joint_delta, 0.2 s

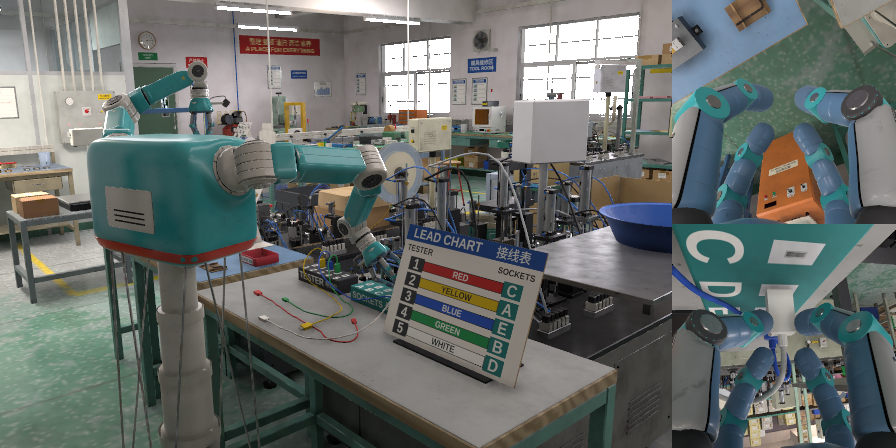R joints 80 41 -114 81 -111 83 -65, 492 -382 92, 6 -68 -73, 64 -53 55, 25, tips 0 -19 123, 19 0 123, 0 19 123, -19 0 123. L joints 99 78 -63 91 -68 114 -48, 426 356 510, 0 -1 -100, 1 -100 1, 24, tips 0 19 123, 19 0 123, 0 -19 123, -19 0 123. Torso joints 543. Base. Camera -963 -1273 628, 78 59 -21, 60 -80 -2

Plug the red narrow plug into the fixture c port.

R511506503517505510504499t500500500i500500500m500500500r500500500 L500501500500500500500499t500500500i500500500m500500500r500500500 B500500500
